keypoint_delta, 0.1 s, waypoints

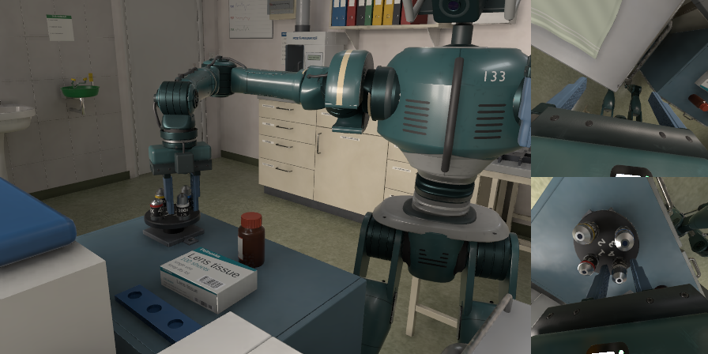R -161 309 807, 0 100 -1, 93 1 38, 37. L 341 96 449, 0 100 0, -92 0 38, 110. Base. Camera 381, 0 30 96, 100 0 0

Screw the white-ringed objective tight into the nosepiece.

R500485501500499498500499498 L500500500 B500500500
